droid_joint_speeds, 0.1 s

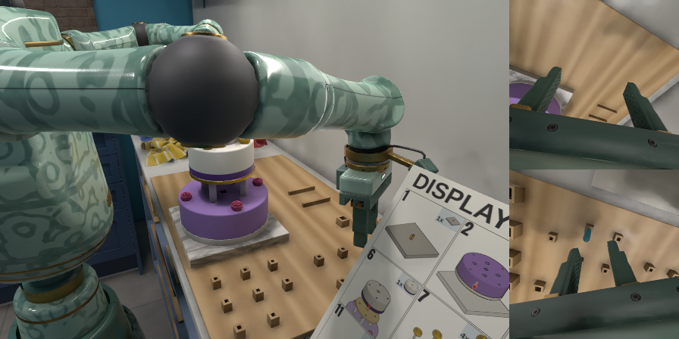R joints 103 44 -109 76 -115 91 -122, 575 -341 110, 6 -8 -100, -81 -59 0, 35. L joints 106 52 -95 113 -110 96 -38, 452 194 193, 5 -18 -98, 94 34 -1, 80. Torso joints 341. Base. Camera 256 -721 431, 29 87 -40, 95 -32 -1

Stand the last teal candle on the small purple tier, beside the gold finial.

[-0.08, -0.09, 0.01, -0.23, 0.04, -0.06, -0.11, 0.69, 0.00, 0.00, 0.00, 0.00, 0.00, 0.00, 0.00, 0.27, 0.000, 0.000, 0.000, 0.00]
